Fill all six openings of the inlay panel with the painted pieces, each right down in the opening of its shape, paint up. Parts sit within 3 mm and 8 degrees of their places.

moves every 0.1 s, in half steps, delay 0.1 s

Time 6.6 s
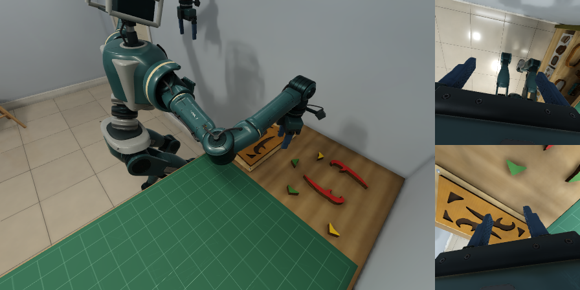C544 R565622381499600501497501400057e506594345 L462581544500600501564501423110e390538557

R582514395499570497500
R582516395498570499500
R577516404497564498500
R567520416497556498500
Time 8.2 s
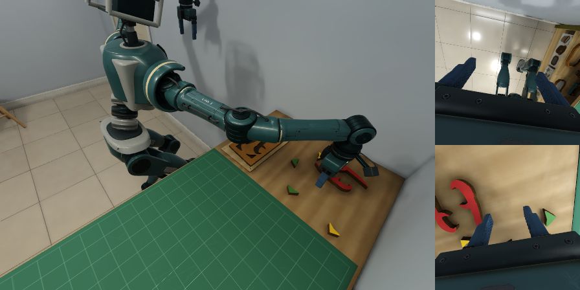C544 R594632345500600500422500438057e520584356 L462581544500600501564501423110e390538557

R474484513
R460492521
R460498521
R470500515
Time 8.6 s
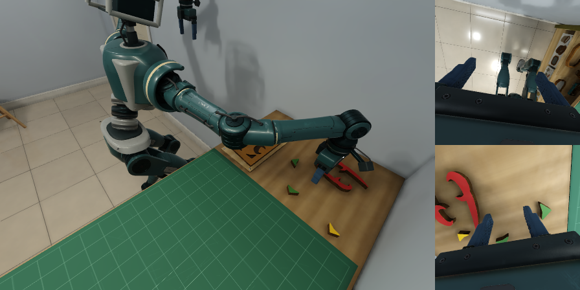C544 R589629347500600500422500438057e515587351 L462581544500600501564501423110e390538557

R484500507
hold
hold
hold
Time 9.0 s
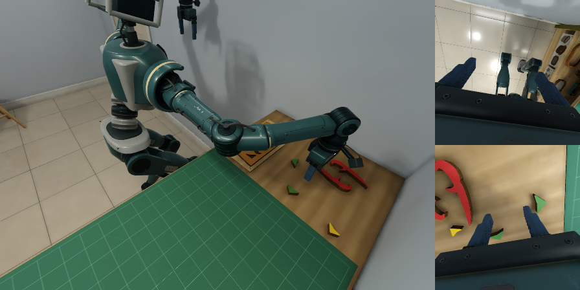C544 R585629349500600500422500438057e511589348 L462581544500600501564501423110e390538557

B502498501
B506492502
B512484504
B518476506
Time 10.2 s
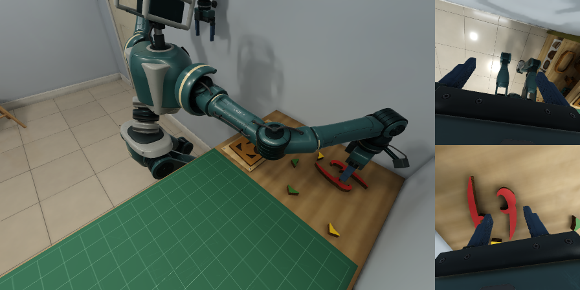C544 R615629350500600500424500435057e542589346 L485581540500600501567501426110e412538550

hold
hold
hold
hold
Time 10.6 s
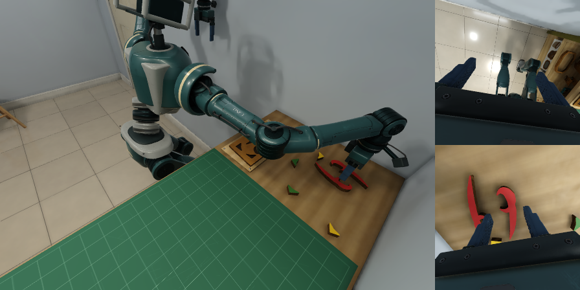C544 R615629350500600500424500435057e541589346 L485581540500600501567501426110e412538550

R497500501500488500500
R497502501500472500500
R495502501499448502500
R494502503499430502500
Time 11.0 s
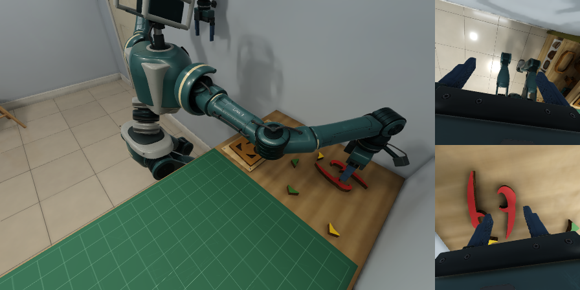C544 R614629350500600500431500428057e541589346 L485581540500600501567501426110e412538550

R491502504499414502500
R488504505500404500500
R488504505499400502500
R490504506499400502500
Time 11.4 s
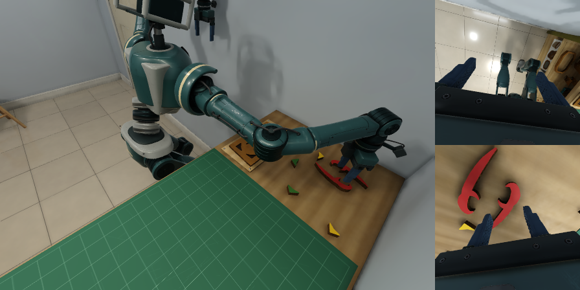C544 R612630351500600500492500400057e540590345 L485581540500600501567501426110e412538550

R490504506499400502500e490510497
R488502505500400500500
R491502504500400500500
R489504503497400501500
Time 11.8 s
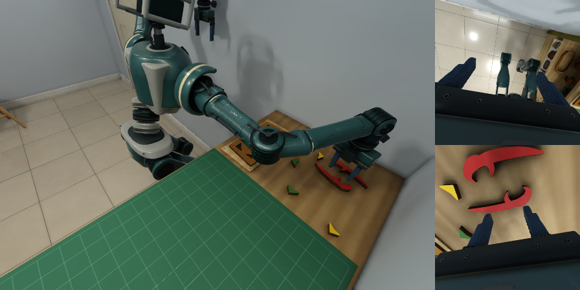C544 R610630352500600500560500420057e538591343 L485581540500600501567501426110e412538550

R488504505497398501500
R490504506499400502500e491506495
R490502506499398502500e493508496
R490504506499402502500e493508496
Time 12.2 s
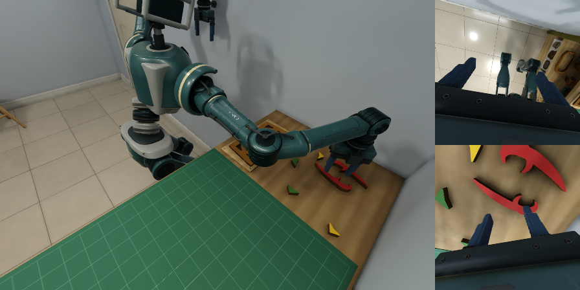C544 R608631353500600500598500481057e535592342 L485581540500600501567501426110e412538550

R491502504499410502500
R492504502499420502500
R494502503500442500500
R496502502500462500500
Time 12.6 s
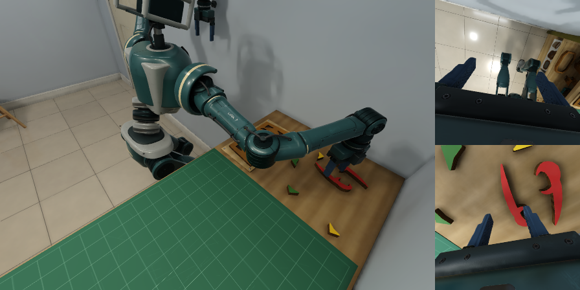C544 R606632354500600500591500542057e534592341 L485581540500600501567501426110e412538550

R497500501500480500500
hold
R500500500
hold
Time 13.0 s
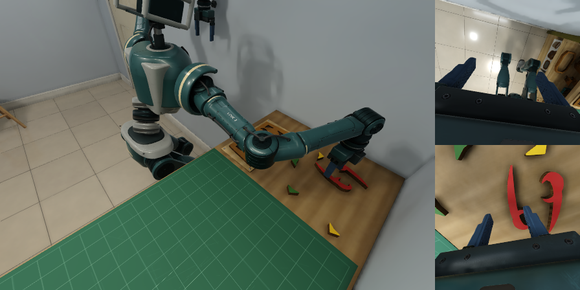C544 R606632354501600500585500553057e533592340 L485581540500600501567501426110e412538550

R502502501500502500481
R504510505
R508520507500502500478
R509536508500504500500
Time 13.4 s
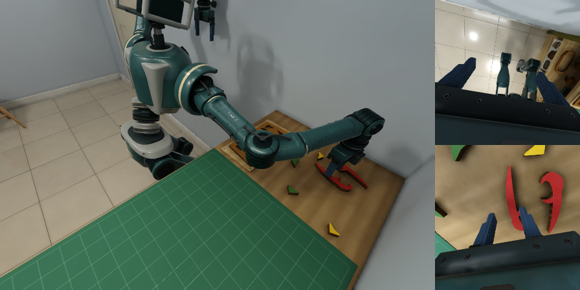C544 R606633355501600500585500552038e534592341 L485581540500600501567501426110e412538550

R509544508500504500491
R506538506
R503528502
R500514500
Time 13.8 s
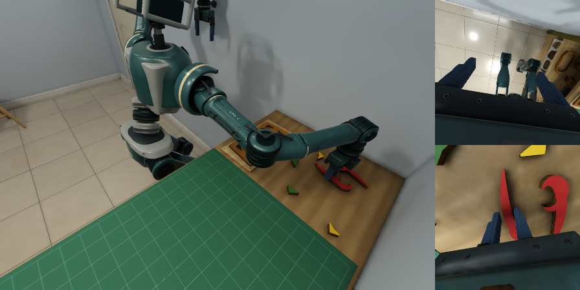C544 R608640356500600500586500550025e534592341 L485581540500600501567501426110e412538550

hold
hold
R500500500
R500500500500500500497
hold
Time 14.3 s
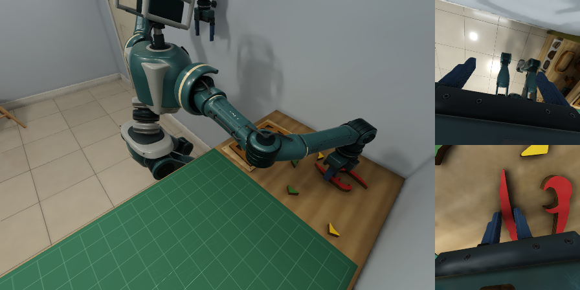C544 R608642356500600500586500550025e534592341 L485581540500600501567501426110e412538550

R500500500500500500497
hold
R500500500500500500497
hold
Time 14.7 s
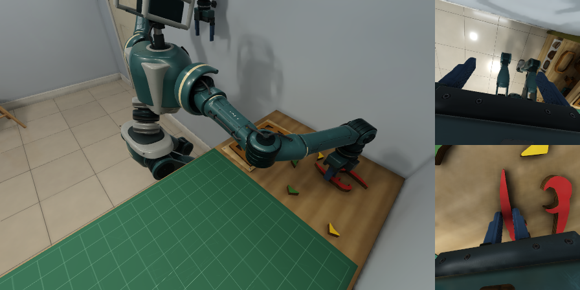C544 R608642356500600500586500550017e534592341 L485581540500600501567501426110e412538550

R500500500500500500497
hold
hold
R500500500500500500497
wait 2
R500484500
R498466503500502500500e505506503
R480452518499514502500
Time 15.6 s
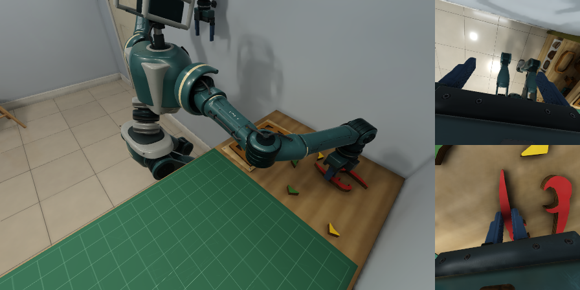C544 R608642356500600500586500550016e534592341 L485581540500600501567501426110e412538550

R456450537499530502500
R430466557499550502500
R410486571500562500500
R403498580500568500500e456502477
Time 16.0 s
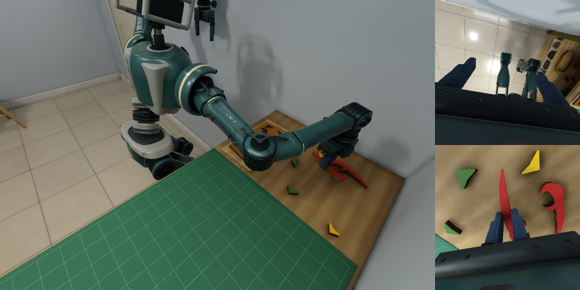C544 R599632363500600499595501532016e531594339 L485581540500600501567501426110e412538550

R399502582501570503500e464492482
R399502582501570503500e469478482
R400502581501568503500e478486487
R400500581501568503500e492496498
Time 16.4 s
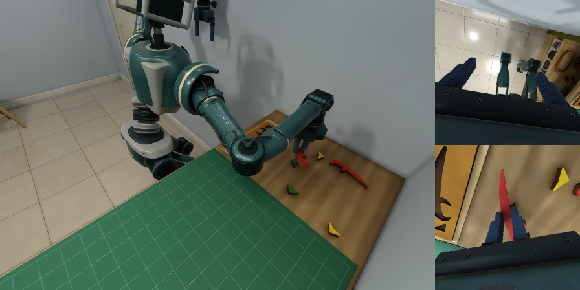C544 R582631377499600498599501489016e523593335 L485581540500600501567501426110e412538550

R400500581501568503500e500500500
R408504574499564502500e510496503
R422508563498554503500e519496507
R448514542498536503500
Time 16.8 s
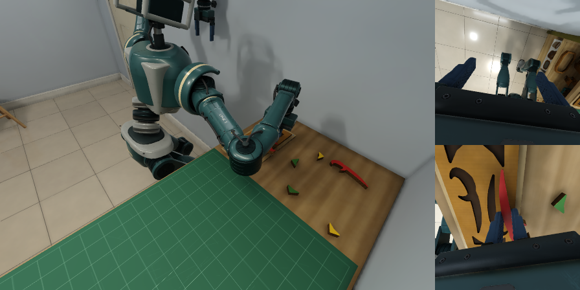C544 R560632395498600496580499440016e522592334 L485581540500600501567501426110e412538550

R471520522500518504500
R488516509501506503500
hold
hold
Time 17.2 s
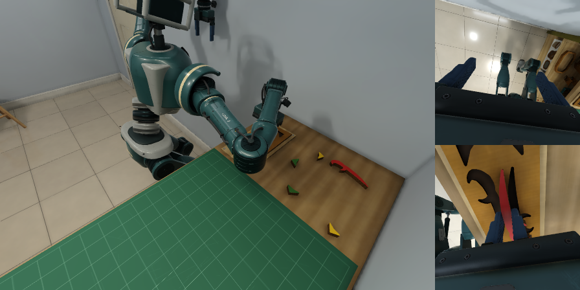C544 R553634401496600496568499427016e525591335 L485581540500600501567501426110e412538550

hold
R506498485
R512496475497502501500
R509496480
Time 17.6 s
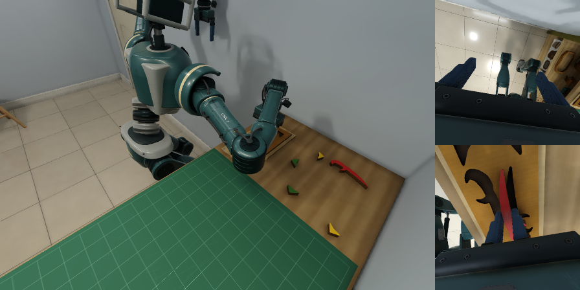C544 R553635399496600496568500427016e524591335 L485581540500600501567501426110e412538550

R504498493498500499500
hold
hold
R500508500
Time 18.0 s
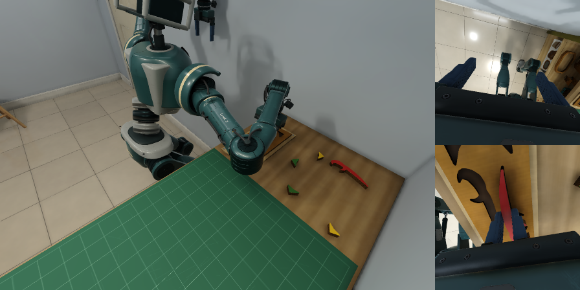C544 R554634398496600494568499427016e523591334 L485581540500600501567501426110e412538550

R500516500
R500516500
R500510500
R503504502
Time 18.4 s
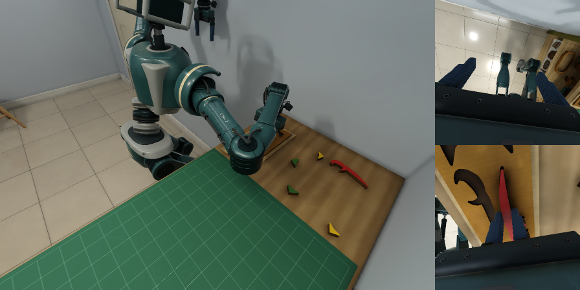C544 R554637397496600494568499427016e522591334 L485581540500600501567501426110e412538550

R507504504
R505504503501500498500
R502506501502500497500
R498506499503500495500
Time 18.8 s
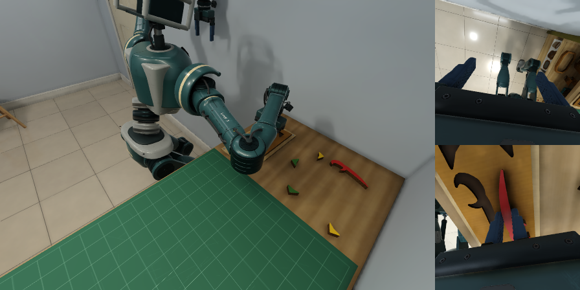C544 R555638398496600495568498427016e523591335 L485581540500600501567501426110e412538550

R498506499503500495500
R498508499502500497500
R498510499502500497500
hold
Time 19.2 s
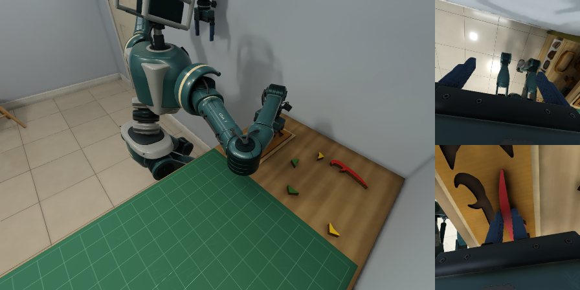C544 R555638398501600496568497427016e521591334 L485581540500600501567501426110e412538550

hold
hold
R498502499
R498498499501500503500
R496490495501500510500
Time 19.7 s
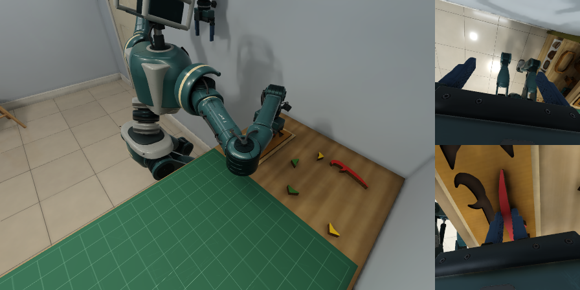C544 R555638398501600497568497427016e520591333 L485581540500600501567501426110e412538550

R496484495502500513500e505506503
R497488498501500510500e507506504
hold
hold
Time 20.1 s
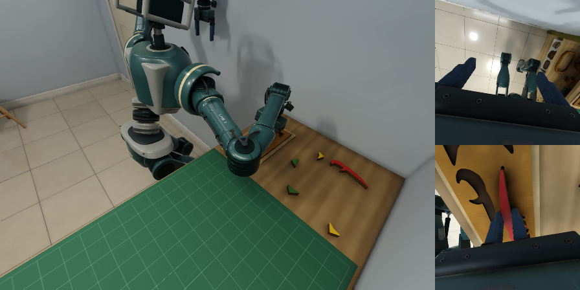C544 R554636397495600498568502427016e521592334 L485581540500600501567501426110e412538550

R500498500504500505500
R500496500508500509500
R500500500509500508500
R500506500
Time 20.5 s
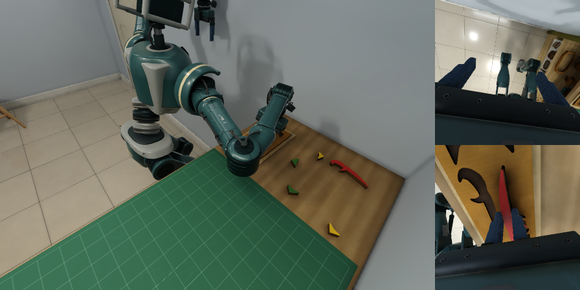C544 R554636398490599502568508427016e520592334 L485581540500600501567501426110e412538550

R500508500
R500508500
R503506502
R507504504
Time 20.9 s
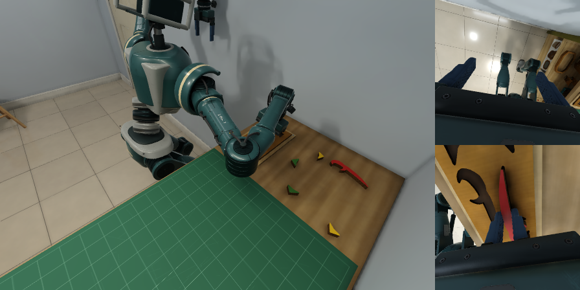C544 R554637398490599503568509427016e520592333 L485581540500600501567501426110e412538550

R505504503
R502506501501500498500
R500508500503500495500
R500508500503502495500
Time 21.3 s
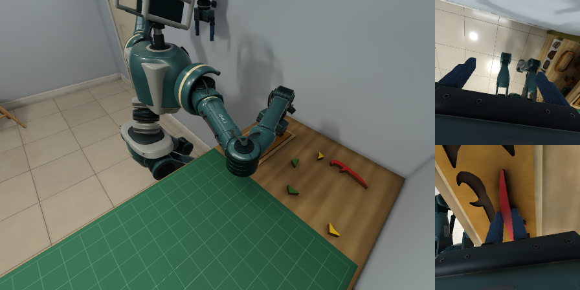C544 R555638398490599504568509427016e520592333 L485581540500600501567501426110e412538550

R500506500503502495500
R500502500502500497500
hold
R500500500
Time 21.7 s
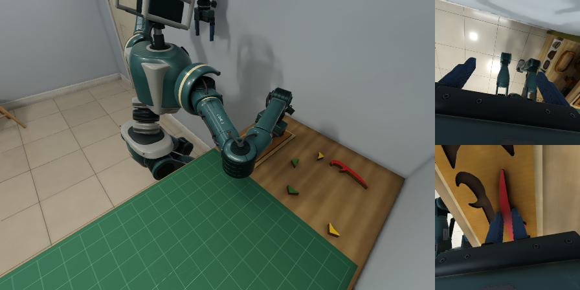C544 R555639398494600505568508427016e518592332 L485581540500600501567501426110e412538550

hold
hold
R500500500500500500507
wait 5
R500484500
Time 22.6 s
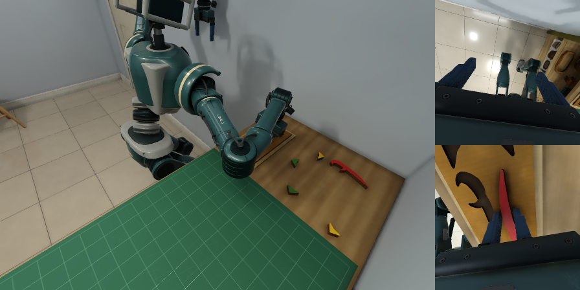C544 R555639398494600505568508427023e518592332 L485581540500600501567501426110e412538550

R501468494500498500508
R513462466499488497500e484512495
R526468434499476497500e467504490
R538480406499466497500e447476481
